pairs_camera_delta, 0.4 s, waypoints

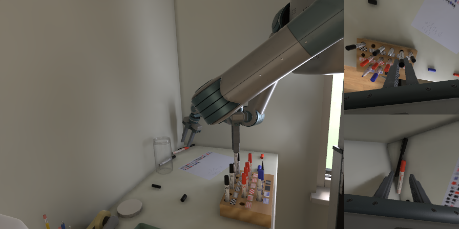R 89 187 1379, -26 87 42, 62 48 -62, 46. L 272 145 892, 8 97 21, 12 -22 97, 16. Base. Camera 530, -8 -98 -21

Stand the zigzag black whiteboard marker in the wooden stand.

R: position x=-4 y=+14 z=+7 grip=-29 | L: position x=-1 y=+9 z=+1 grip=-6
